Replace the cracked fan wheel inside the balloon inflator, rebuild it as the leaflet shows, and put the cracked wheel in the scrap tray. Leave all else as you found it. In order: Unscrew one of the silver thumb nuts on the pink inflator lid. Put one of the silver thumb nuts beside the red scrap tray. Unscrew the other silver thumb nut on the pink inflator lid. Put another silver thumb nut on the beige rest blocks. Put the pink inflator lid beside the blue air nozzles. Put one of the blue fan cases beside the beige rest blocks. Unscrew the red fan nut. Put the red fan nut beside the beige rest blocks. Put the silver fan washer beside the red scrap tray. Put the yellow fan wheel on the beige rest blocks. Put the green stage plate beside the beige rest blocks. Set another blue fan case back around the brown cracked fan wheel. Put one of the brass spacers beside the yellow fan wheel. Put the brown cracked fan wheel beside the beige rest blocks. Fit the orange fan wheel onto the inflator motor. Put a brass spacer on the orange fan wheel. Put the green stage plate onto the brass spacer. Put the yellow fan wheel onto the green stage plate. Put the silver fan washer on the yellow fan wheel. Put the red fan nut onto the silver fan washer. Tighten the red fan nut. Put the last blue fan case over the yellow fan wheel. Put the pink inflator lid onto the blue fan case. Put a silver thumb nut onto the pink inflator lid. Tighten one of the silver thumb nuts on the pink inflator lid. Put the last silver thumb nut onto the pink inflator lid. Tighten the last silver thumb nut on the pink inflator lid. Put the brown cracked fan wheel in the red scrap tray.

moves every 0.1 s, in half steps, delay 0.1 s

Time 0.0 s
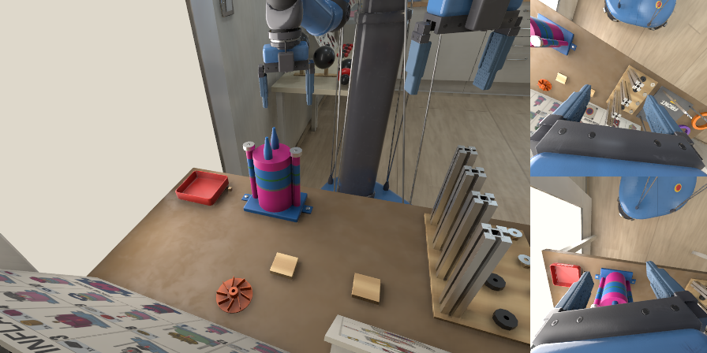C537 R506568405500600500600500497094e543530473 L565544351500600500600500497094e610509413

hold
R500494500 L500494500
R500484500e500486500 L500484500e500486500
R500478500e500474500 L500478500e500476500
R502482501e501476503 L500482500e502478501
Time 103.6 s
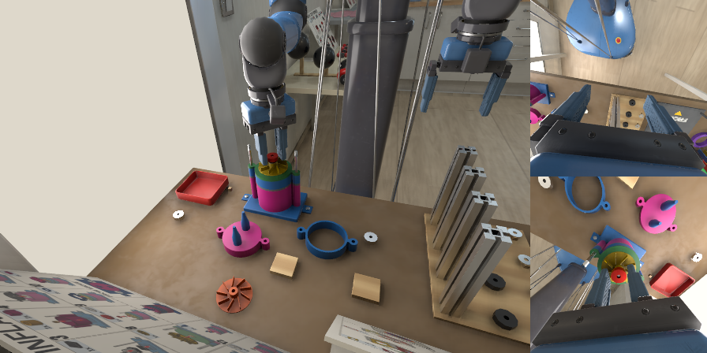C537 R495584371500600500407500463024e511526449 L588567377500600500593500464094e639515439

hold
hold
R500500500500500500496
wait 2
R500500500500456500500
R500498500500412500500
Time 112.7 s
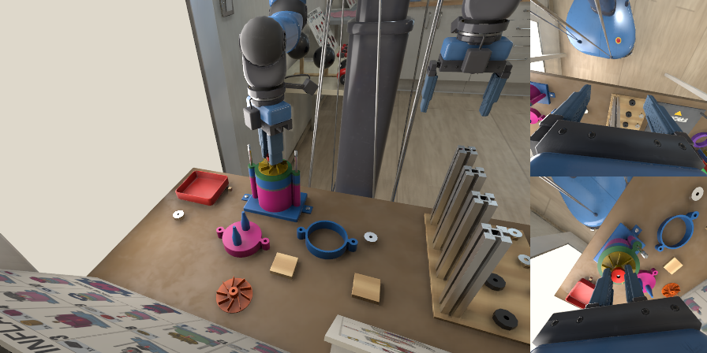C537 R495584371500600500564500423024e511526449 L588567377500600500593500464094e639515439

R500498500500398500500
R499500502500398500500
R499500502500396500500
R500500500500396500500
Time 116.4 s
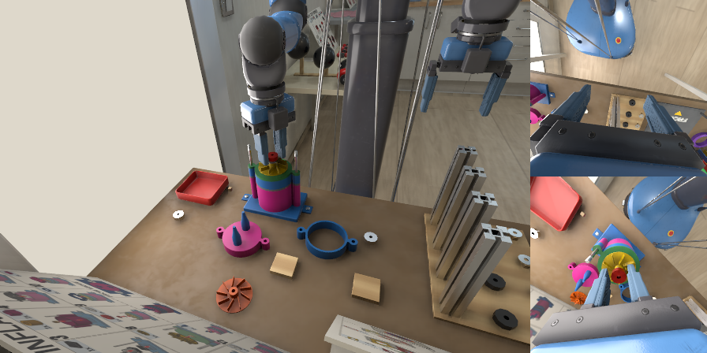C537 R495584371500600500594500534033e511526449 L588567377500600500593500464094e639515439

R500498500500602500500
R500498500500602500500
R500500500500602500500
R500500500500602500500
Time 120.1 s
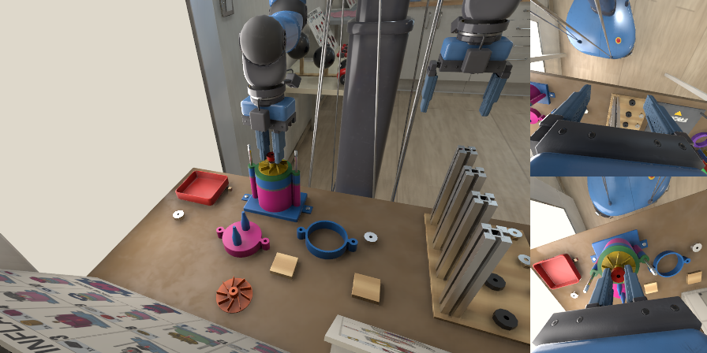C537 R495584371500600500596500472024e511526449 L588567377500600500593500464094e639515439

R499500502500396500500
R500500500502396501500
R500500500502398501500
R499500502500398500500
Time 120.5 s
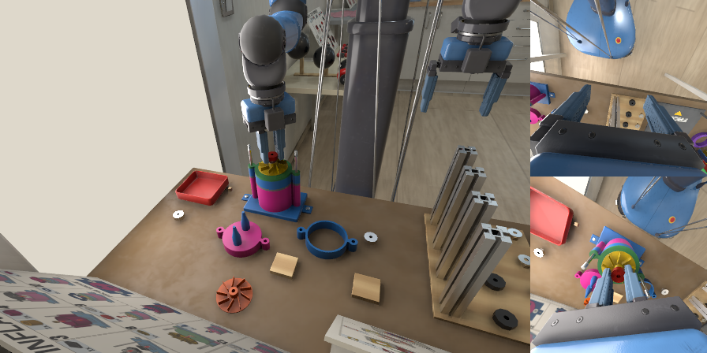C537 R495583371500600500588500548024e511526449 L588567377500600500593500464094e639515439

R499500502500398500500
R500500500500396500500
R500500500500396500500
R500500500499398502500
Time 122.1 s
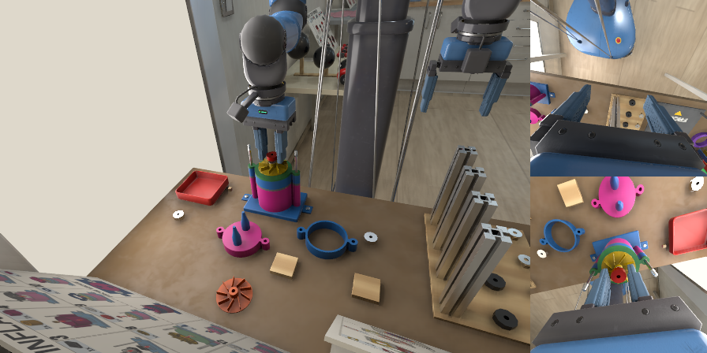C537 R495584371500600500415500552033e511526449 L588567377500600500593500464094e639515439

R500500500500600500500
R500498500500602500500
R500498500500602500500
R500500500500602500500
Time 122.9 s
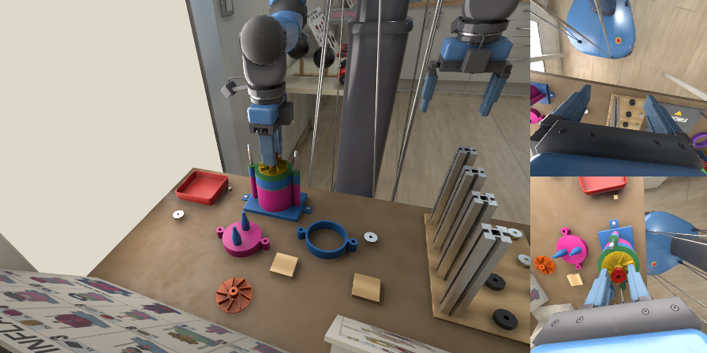C537 R495584371500600500551500586033e511526449 L588567377500600500593500464094e639515439

R500500500500602500500
R500500500500604500500
R500498500500604500500
R500498500500602500500
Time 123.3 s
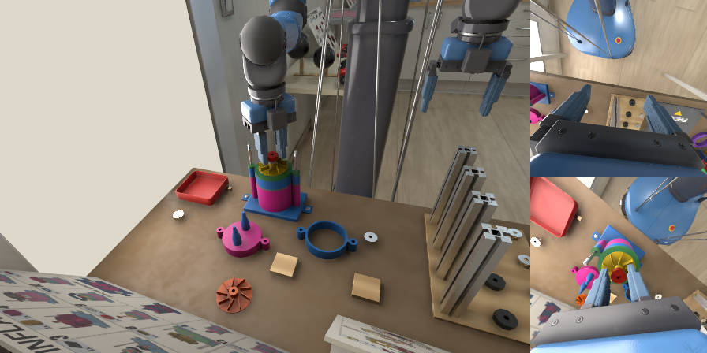C537 R495584371500600500597500524033e511526449 L588567377500600500593500464094e639515439

R500500500500602500500
R500500500500602500500
R500500500500602500500
R500500500500604500500
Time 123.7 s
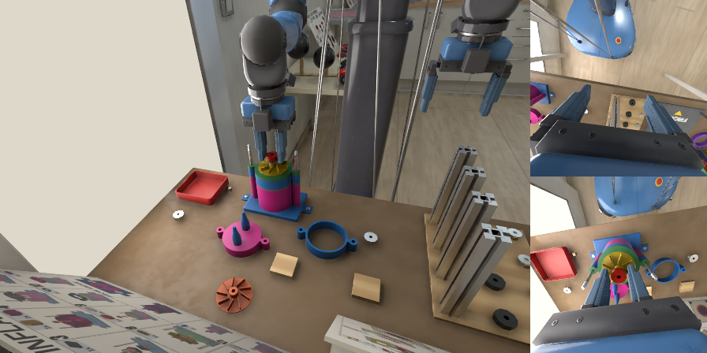C537 R495584371500600500586500449033e511526449 L588567377500600500593500464094e639515439

R500500500500604500500
R500498500500596500500
R499498502498558499500
R500500500498520499500
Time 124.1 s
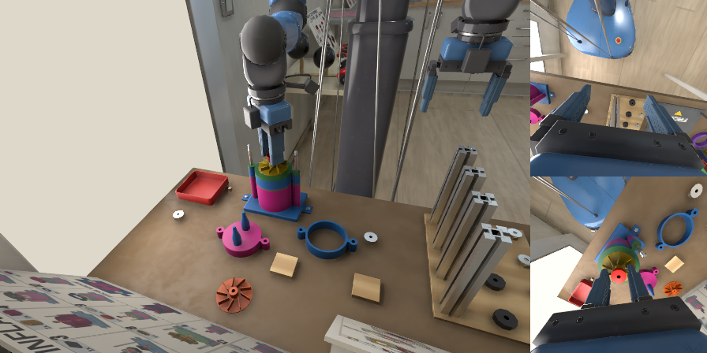C537 R495583371500600500538500407033e511526449 L588567377500600500593500464094e639515439

hold
R500500500500500500487
hold
hold
hold
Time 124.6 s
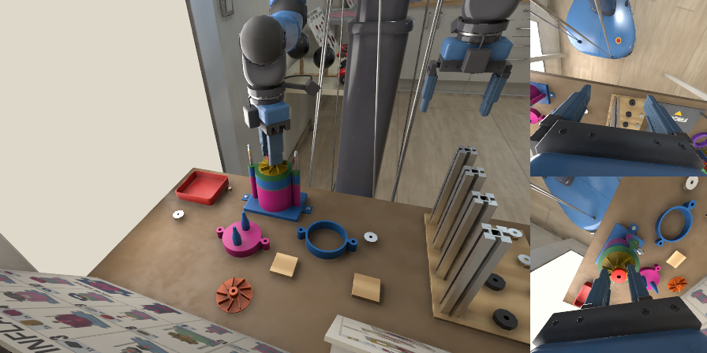C537 R495584371500600500536500407024e511526449 L588567377500600500593500464094e639515439

hold
hold
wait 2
R500500500500456500500
R500498500500412500500
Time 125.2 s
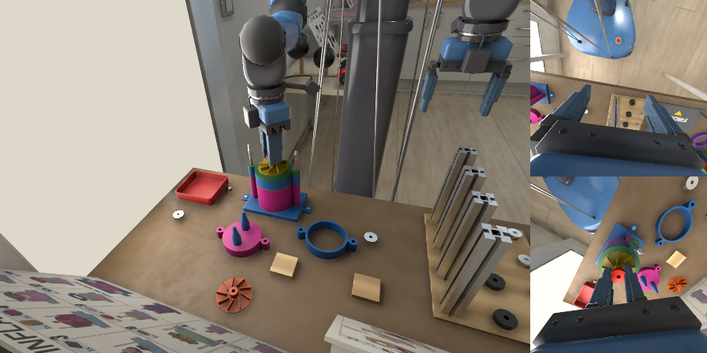C537 R495584371500600500549500413024e511526449 L588567377500600500593500464094e639515439

R500498500500398500500
R500500500500398500500
R500500500500398500500
R500498500500398500500
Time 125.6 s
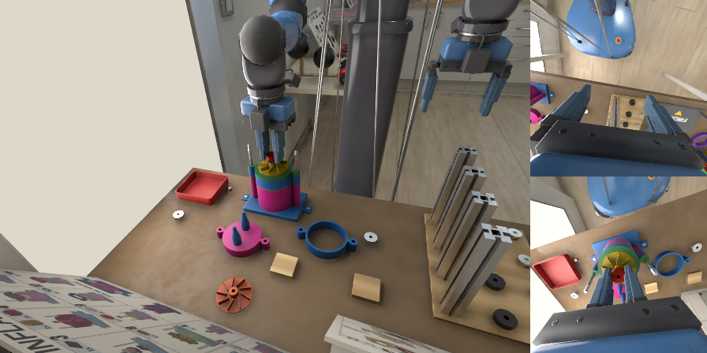C537 R495584371500600500596500472024e511526449 L588567377500600500593500464094e639515439

R500498500500396500500
R500500500500396500500
R500500500500398500500
R499498502500398500500
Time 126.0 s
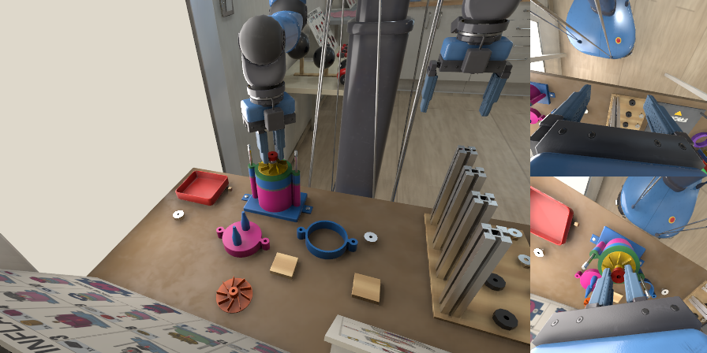C537 R495583371500600500588500548024e511526449 L588567377500600500593500464094e639515439

R499498502500396500500
R502500501499398502500
R502500501499398502500
R500498500500396500500
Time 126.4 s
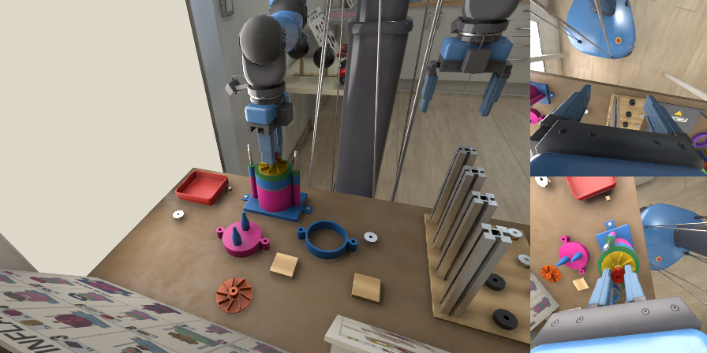C537 R495583371500600500528500596024e511526449 L588567377500600500593500464094e639515439

R500500500500396500500
R500500500500396500500
R499498502500398500500
R500498500500398500500
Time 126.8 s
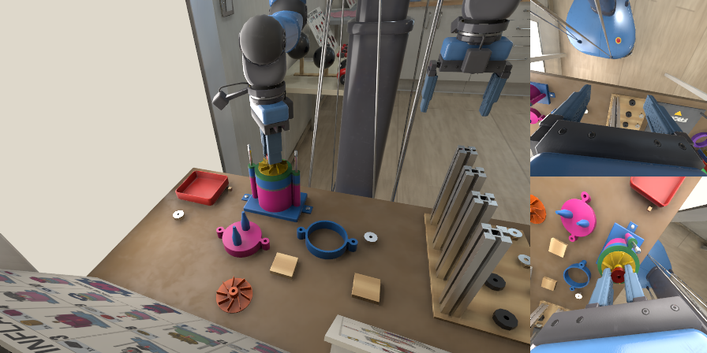C537 R495583371500600500452500588024e511526449 L588567377500600500593500464094e639515439

R500498500500398500500
R500496500500404500500
R500496500500440500500
R500496500
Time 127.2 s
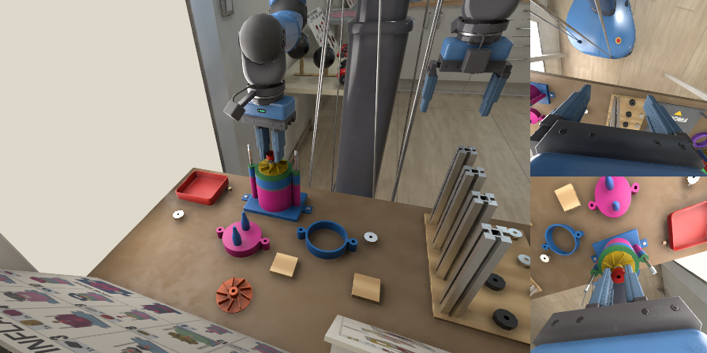C537 R495583371500600500409500541024e511526449 L588567377500600500593500464094e639515439

hold
R500498500
hold
hold
R500484500
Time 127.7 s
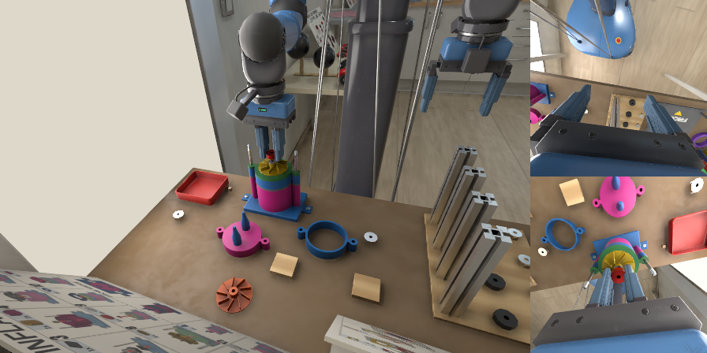C537 R495582371500600500408500540024e511526449 L588567377500600500593500464094e639515439

R504466501500502500500
R522454499500516500500
R545450498500534500500
R575466496500556500500
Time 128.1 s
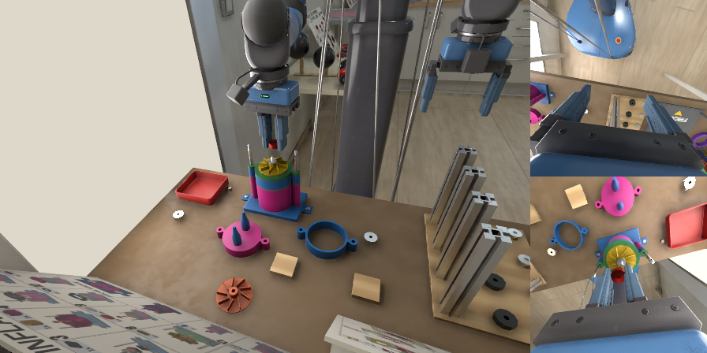C537 R500573371500600500414500552024e510526449 L588567377500600500593500464094e639515439

R598494497500572500500
R601526496501578498500
R592554497501580498500
R575576496501580498500
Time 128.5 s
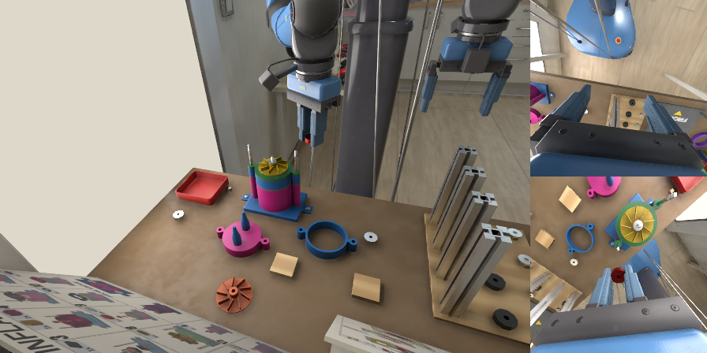C537 R521578370499600500456499590024e508526448 L588567377500600500593500464094e639515439

R560592497499580497500
R542602499499582497500
R528606499498578499500
R517598499498564499500
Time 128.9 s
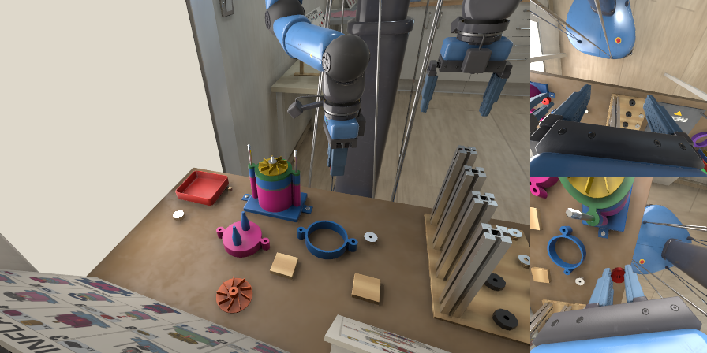C537 R531599370499600500515500599024e509527445 L588567377500600500593500464094e639515439

R508588501501546498500
R502568501501524498500
R500544500498508499500
R499526502
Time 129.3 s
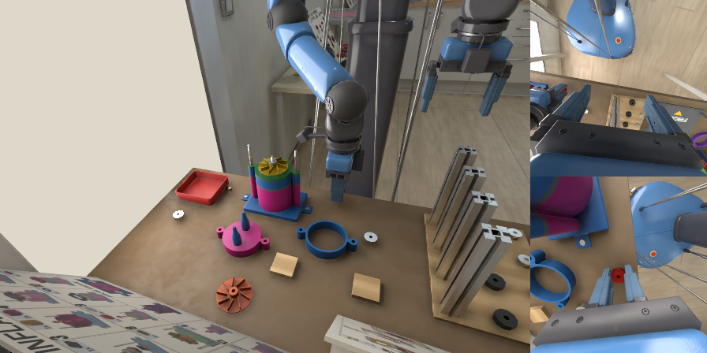C537 R532614370500600500536500593024e510527441 L588567377500600500593500464094e639515439

R500516500500500500514
R500508500500500500510
hold
hold
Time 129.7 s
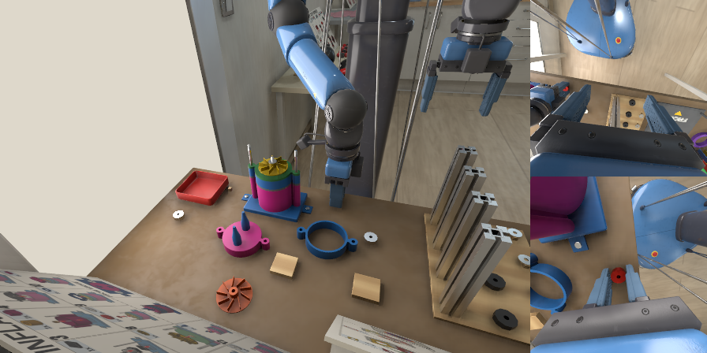C537 R532616370500600500536500593038e510527440 L588567377500600500593500464094e639515439

hold
hold
hold
hold
R500492500
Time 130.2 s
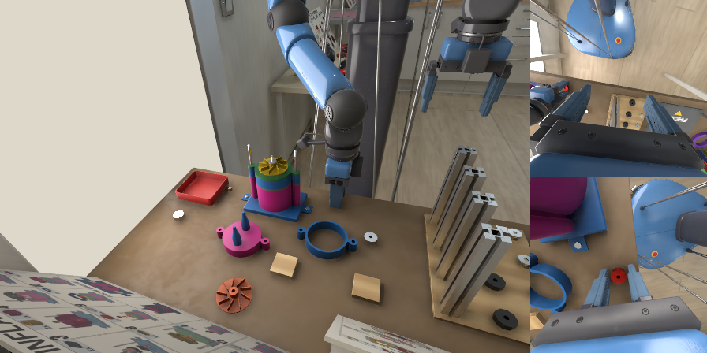C537 R532616370500600500536500593034e510527440 L588567377500600500593500464094e639515439

R500484500
R500478500
R500468500500500500493
R497450501
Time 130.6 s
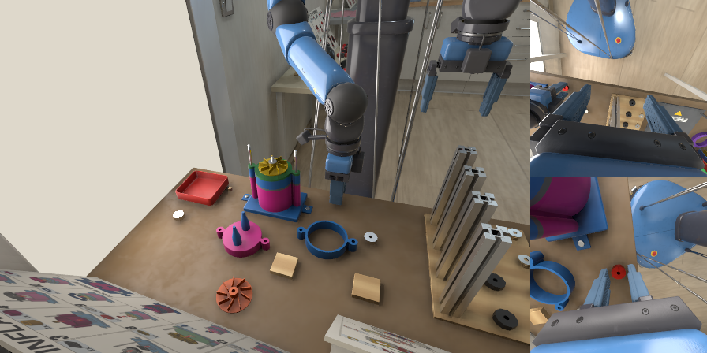C537 R532611370500600500536500593034e510527442 L588567377500600500593500464094e639515439

R496430501
R489416501
R480406502
R470404501
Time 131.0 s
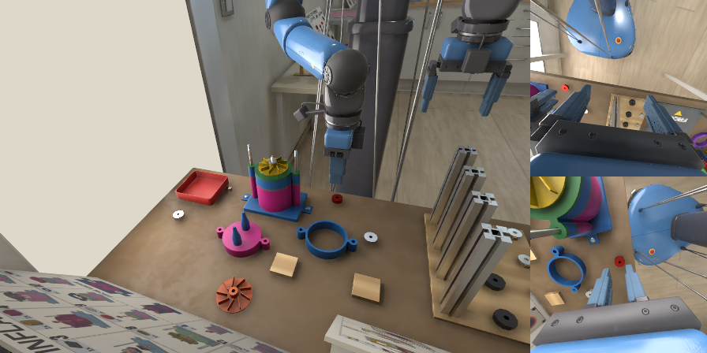C537 R530594370500600499536500593027e508527447 L588567377500600500593500464094e639515439

R460408501
R446418503
R432430503
R417450502
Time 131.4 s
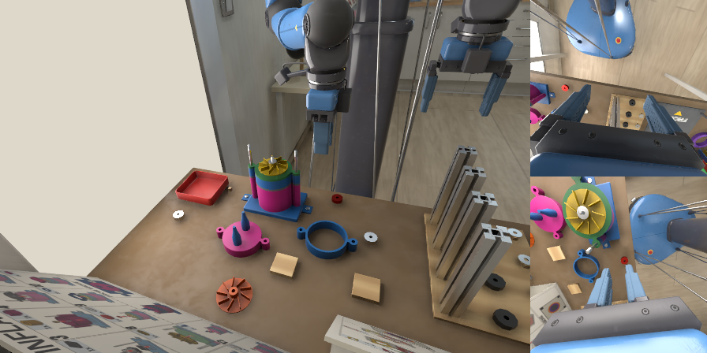C537 R518575370501600499536500593027e509526449 L588567377500600500593500464094e639515439

R408472503
R410504504
R418534504
R442552504
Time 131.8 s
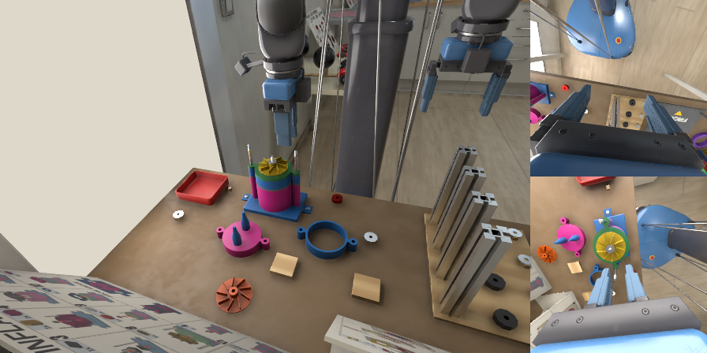C537 R499575371501600500536500593027e510526449 L588567377500600500593500464094e639515439

R468558502
R487546500
R496530499
R498514499
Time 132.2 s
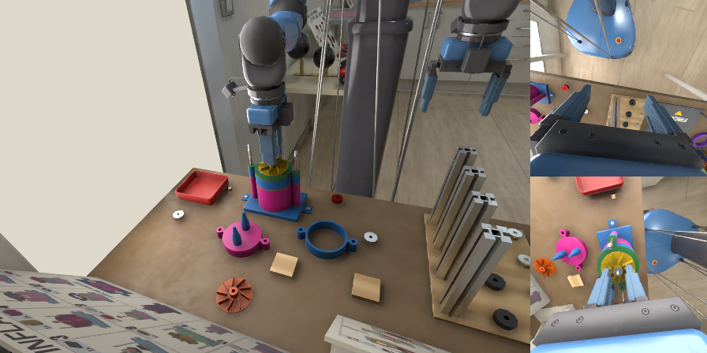C537 R495585371501600500536500593027e511526449 L588567377500600500593500464094e639515439

hold
hold
R500500500500500500488
hold
hold
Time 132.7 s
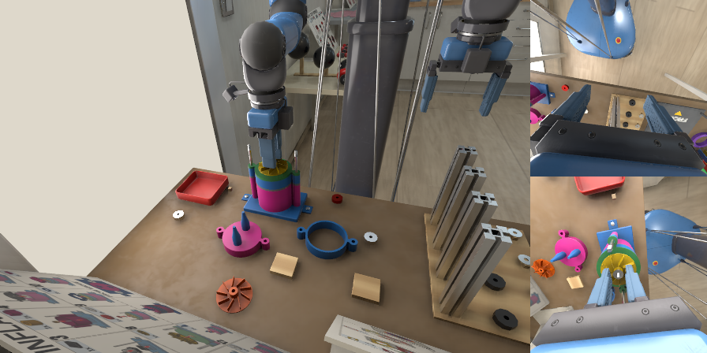C537 R495586371500600500536500593026e511526449 L588567377500600500593500464094e639515439

hold
hold
hold
R500492500500500500496
R500484500
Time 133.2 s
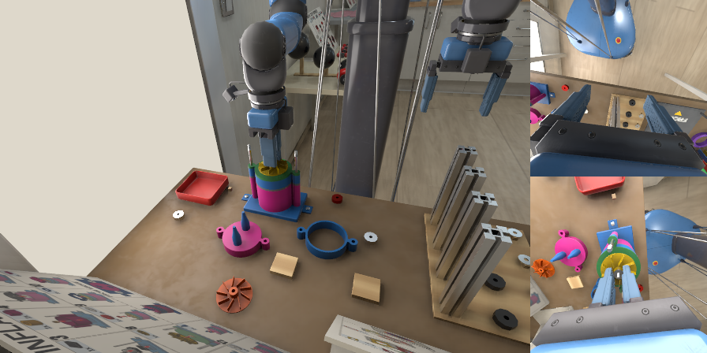C537 R495585371500600500536500593017e511526449 L588567377500600500593500464094e639515439

R500474500
R497468501
R484462509
R466460518
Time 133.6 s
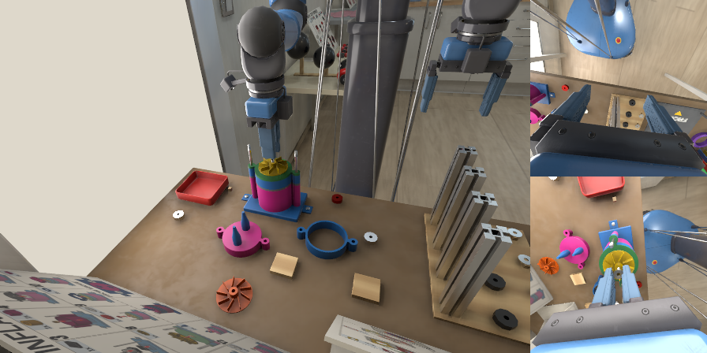C537 R494578372500600500536500593017e511526449 L588567377500600500593500464094e639515439

R443468532
R423482542
R417508546
R420536545
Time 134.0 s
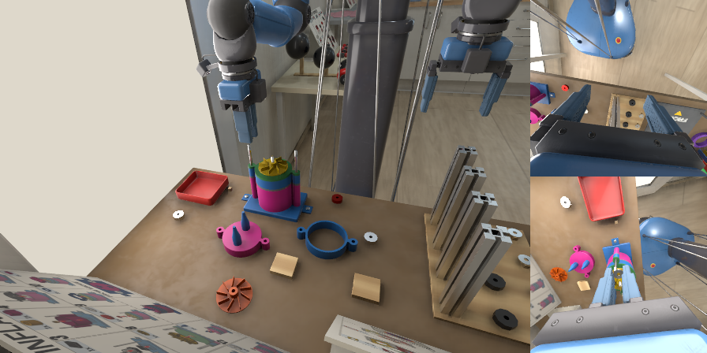C537 R479575380501600500536500593017e514526451 L588567377500600500593500464094e639515439

R433564537
R449582527
R465594518
R477598511
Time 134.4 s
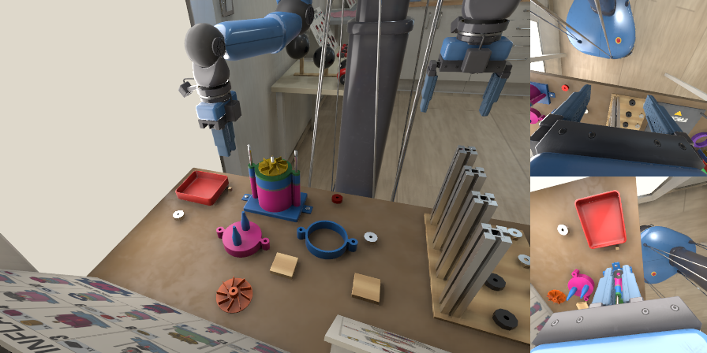C537 R467592386501600500536500593017e515526449 L588567377500600500593500464094e639515439

R487594508
R494584504
R497562501
R500542500
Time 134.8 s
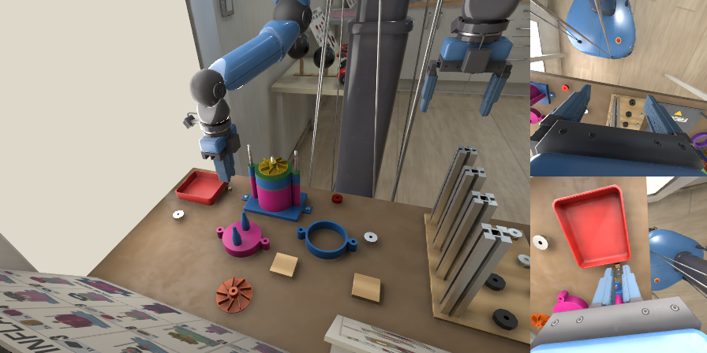C537 R465609387501600500536500593017e512527446 L588567377500600500593500464094e639515439

R502530501
R502526501
R502530501
R502532501499498496514
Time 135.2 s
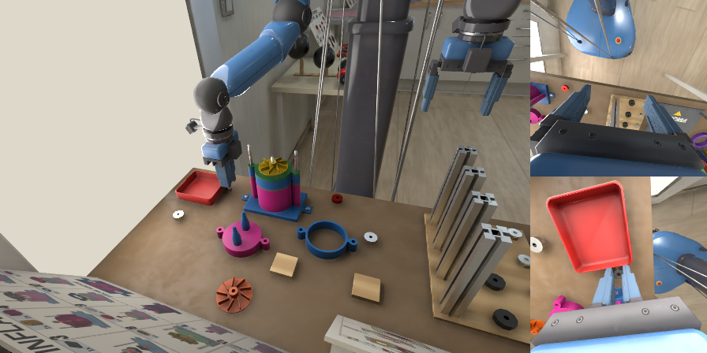C537 R465611387498600500537501593017e512526445 L589567378500600500593500464094e639515439

R504532501499498496509
hold
hold
hold
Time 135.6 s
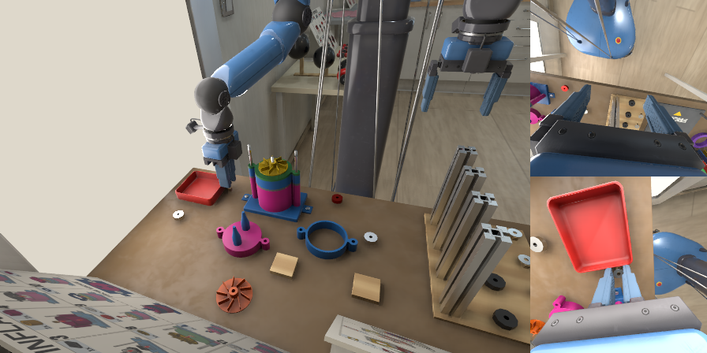C537 R464611386497600500536501593030e512527445 L589567378500600500593500464094e639515439

hold
R504532506
hold
hold
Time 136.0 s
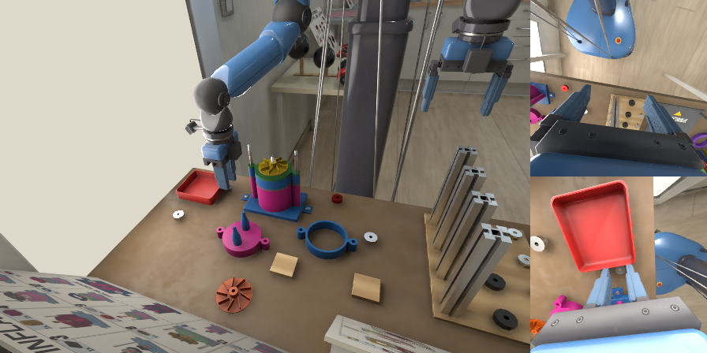C537 R464611386497600500536501593028e512527445 L589567378500600500593500464094e639515439

R504516506
R504498506
R505466504
R503430499
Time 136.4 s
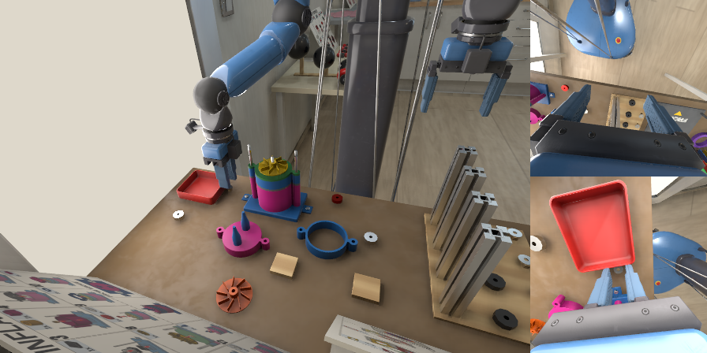C537 R465608387499600500536500593026e513527447 L588567377500600500593500464094e639515439

R509410497499500497500
R520402492
R533406484501502498500
R544416475
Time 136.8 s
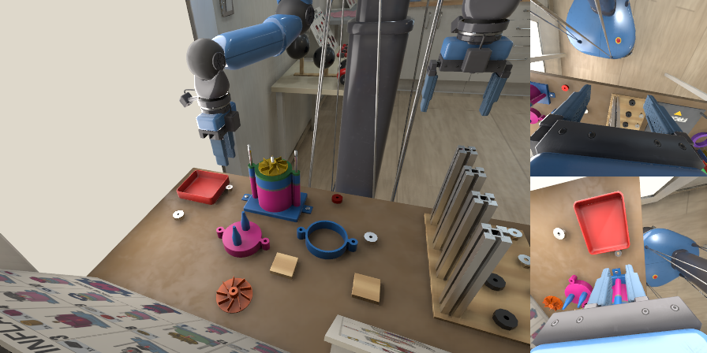C537 R469587385500600499536500593026e515526450 L588567377500600500593500464094e639515439

R560434465501500496500
R575456459
R584484456
R585510459
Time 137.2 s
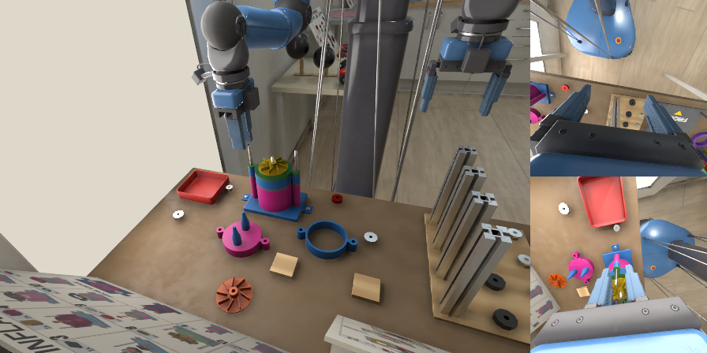C537 R484578377501600500536499593026e513526451 L588567377500600500593500464094e639515439

R568528468
R547540478499500497500
R525542487
R508536496
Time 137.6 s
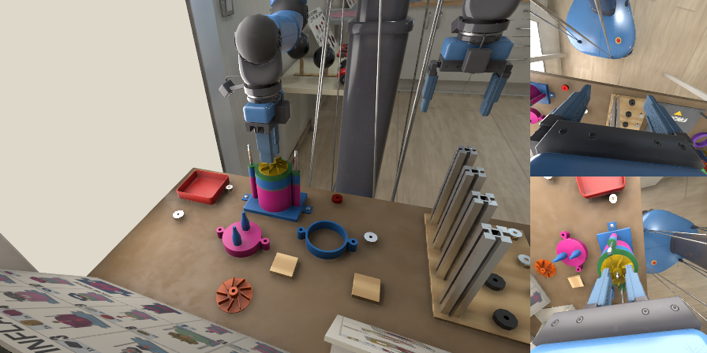C537 R495585372502600500536499593026e511526450 L588567377500600500593500464094e639515439

R502526501
R501522503
R501524503
R502524501503500499486
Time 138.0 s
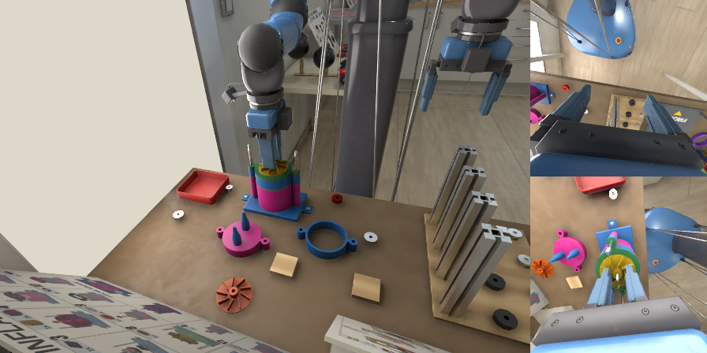C537 R495587371502600499536501593026e511526449 L588567378500600500593500464094e639515439

hold
hold
R501524503
hold
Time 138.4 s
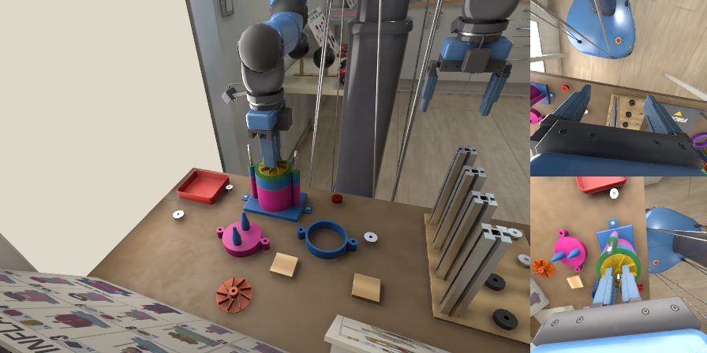C537 R495587371501600499536500593016e511526449 L588567377500600500593500464094e639515439

hold
R501512504
R500498506
R501478504
R502454501
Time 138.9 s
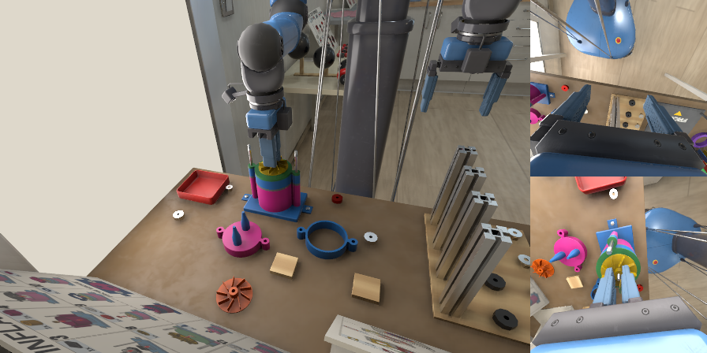C537 R495586371502600500536499593015e511527450 L588567377500600500593500464094e639515439

R516438497
R533438490
R562456478
R587480468
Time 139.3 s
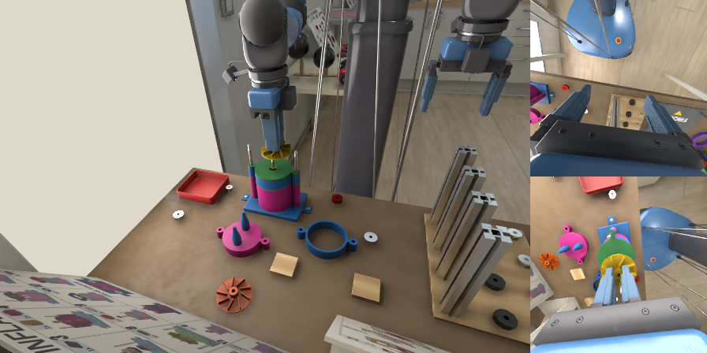C537 R500573370502600500536500593015e510527447 L588567377500600500593500464094e639515439

R596502465
R599518463
R595536466
R588554470
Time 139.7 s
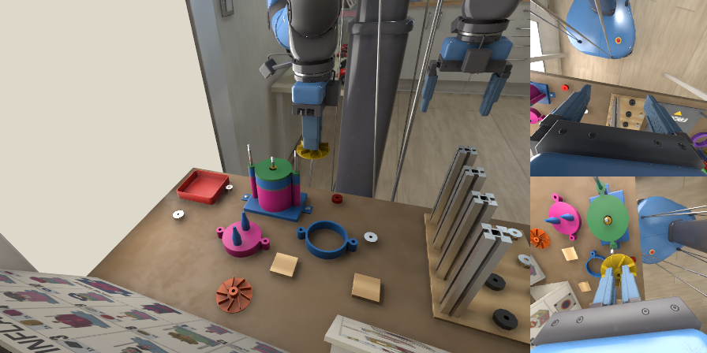C537 R521575362501600500536499593015e510527440 L588567377500600500593500464094e639515438

R571572475
R557586481
R542598487
R531602489
